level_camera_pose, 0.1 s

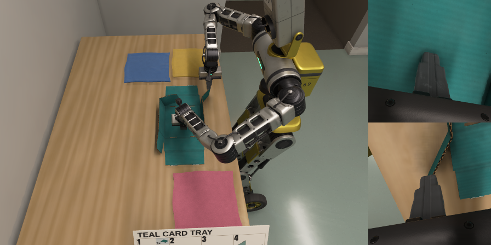R 130 1028 1041, 0 100 0, -100 0 -5, 0. L -5 1111 844, -1 94 35, 100 0 4, 0. Base. Camera 1128, 0 79 61, 100 0 0
R532757510500600500400500495000 L499778461499594535600500504000 B500500500

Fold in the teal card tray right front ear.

R536758508501600500400501495000 L499781461499594534600499504000
